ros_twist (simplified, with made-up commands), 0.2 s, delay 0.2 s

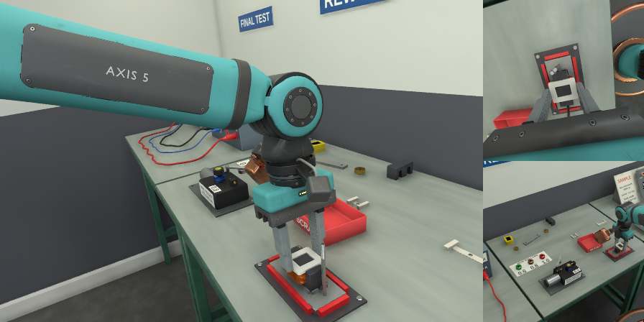R 427 -149 54, -2 -10 -99, -97 24 0, 48. Camera 129 -408 357, 58 74 -34, 75 -65 -12

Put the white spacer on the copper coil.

twist: {linear: {x: 0.000, y: 0.000, z: 0.000}, angular: {x: 0.00, y: 0.00, z: 0.00}}
gripper: {position: 0.041}
